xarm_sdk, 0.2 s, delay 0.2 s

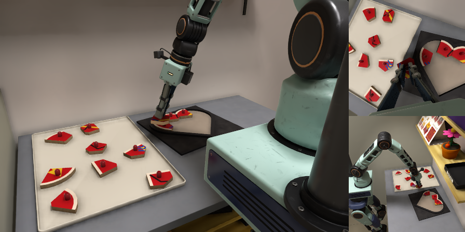R 527 40 896, 24 22 -94, 65 -76 -1, 12. Base. Camera -178 370 1227, 80 -43 -41, -47 -88 2
arm.set_servo_cartesian([527.4, 39.7, 896.5, -179.2, -19.2, 40.0])
arm.set_gripper_position(76)
base.move(0.0, 0.0, 0.0)

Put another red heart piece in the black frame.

arm.set_servo_cartesian([584.2, -32.4, 884.1, -180.1, -19.9, 70.5])
arm.set_gripper_position(42)
